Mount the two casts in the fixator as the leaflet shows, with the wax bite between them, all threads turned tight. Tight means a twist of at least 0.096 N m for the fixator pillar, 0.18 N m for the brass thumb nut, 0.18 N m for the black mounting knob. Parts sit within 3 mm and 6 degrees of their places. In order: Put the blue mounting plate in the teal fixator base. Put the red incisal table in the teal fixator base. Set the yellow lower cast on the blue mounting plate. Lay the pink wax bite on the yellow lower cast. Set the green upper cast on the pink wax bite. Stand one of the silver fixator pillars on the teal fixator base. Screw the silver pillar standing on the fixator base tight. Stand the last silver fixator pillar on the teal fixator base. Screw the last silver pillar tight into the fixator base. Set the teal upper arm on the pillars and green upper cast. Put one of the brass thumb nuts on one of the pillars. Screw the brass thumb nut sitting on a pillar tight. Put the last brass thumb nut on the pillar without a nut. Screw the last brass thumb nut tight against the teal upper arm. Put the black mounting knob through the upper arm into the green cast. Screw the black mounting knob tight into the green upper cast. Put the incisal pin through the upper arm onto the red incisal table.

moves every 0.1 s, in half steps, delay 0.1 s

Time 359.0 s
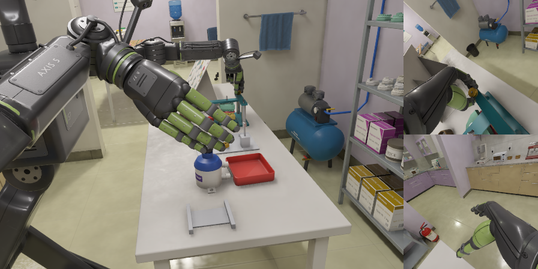C524 R497541362571564529538500408096t515488623i521606624m504606625r487607622l472604602e427538305 L527596573499600502478501402018t508470624i530441626m512433626r490459562l479459556e445543539

Lt502504500i501496500m497498500
Lt508503500i496493500m492501500
Lt513501500i491492500m489504500
Lt512500500i490493500m490506500
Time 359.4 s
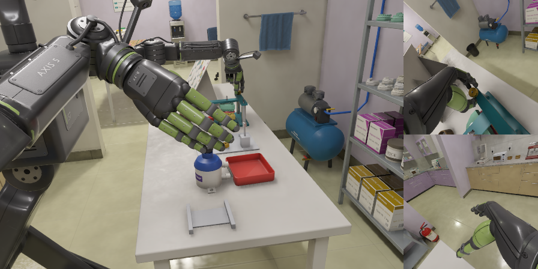C524 R497541362571564529538500408096t515488623i521606624m504606625r487607622l472604602e427538305 L527596573499600501478501402026t512474624i529436626m506431626r490459562l479459556e445543539

Lt507495499i493499499m496506499
Lt501488498i496507499m501508498
Lt498483496i498512498m504510497
Lt494486496i499512497m504507498
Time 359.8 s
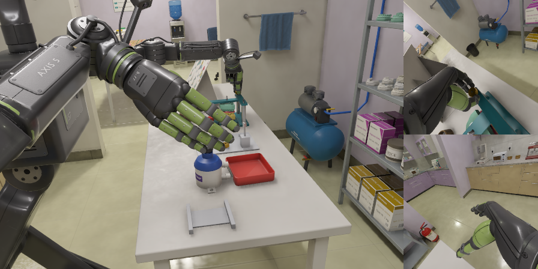C524 R497541362571564529538500408096t515488623i521606624m504606625r487607622l472604602e427538305 L527596573499600501478501402018t521469624i520434626m501440625r490459562l479459556e445543539

Lm503505498
Lt494486496i501511497
Lt495485495i502511497m503504497
Lt495484495i502512497m503505497
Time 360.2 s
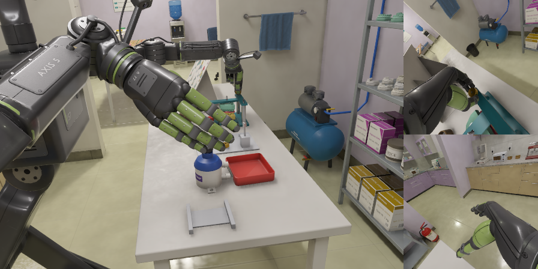C524 R497541362571564529538500408096t515488623i521606624m504606625r487607622l472604602e427538305 L528596573499600501478501402018t517470624i521436626m504438625r490459562l479459556e445543539

Li502512497m504505497
Lt497483495i501512497m504506497
Li500512497
Lt499482496i498512498
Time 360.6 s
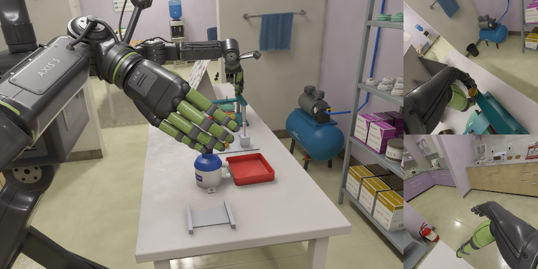C524 R497541362571564529538500408096t515488623i521606624m504606625r487607622l472604602e427538305 L528596573499600501478501402017t511469624i527440626m510435625r490459562l479459556e445543539

Lt498500500i502502500m501499500
Lt498502500i503499500m501497500
Lt498504500i504498500m501495500
Lt501504500i502497500m498497500
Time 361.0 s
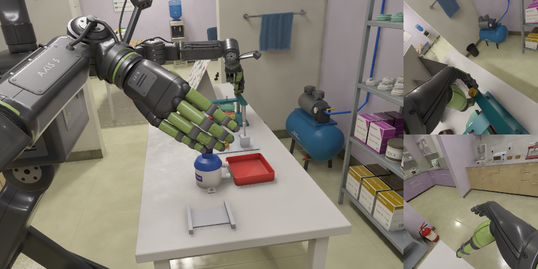C524 R497541361571564529538500408096t515488623i521606624m504606625r487607622l472604602e427538305 L527596573499600501478501402019t507471624i531441626m512432625r490459562l479459556e445543539

Lt506504500i498494500m494500500
Lt512502500i493492500m490504500
Lt513500500i490493500m489506500
Lt509497500i492497500m493506500
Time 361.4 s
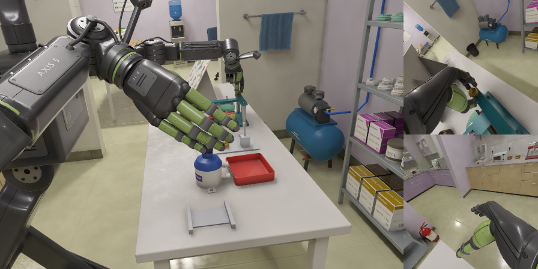C524 R497541362571564529538500408096t515488623i521606624m504606625r487607622l472604602e427538305 L527596573499600501478501402026t516474624i527434626m504433625r490459562l479459556e445543539

Lt503491499i495504499m499507499
Lt498485497i497510498m503509497
Lt497483496i498512498m504510497
Lt494487496m503505498
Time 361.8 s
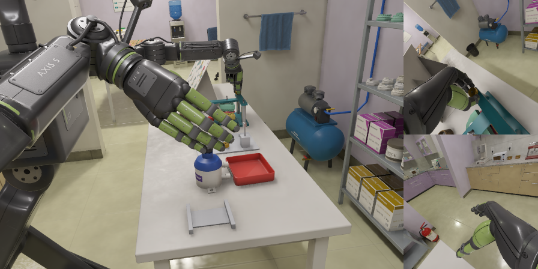C524 R497541362571564529538500408096t515488623i521606624m504606625r487607622l472604602e427538305 L527596573499600501478501402017t521469624i520435626m501440625r490459562l479459556e445543539

Lt494487496i501511497
Lt494486496i502511497m503504498
Lt494485495i502512497m504504497
Lt495484495i502512497m504505497
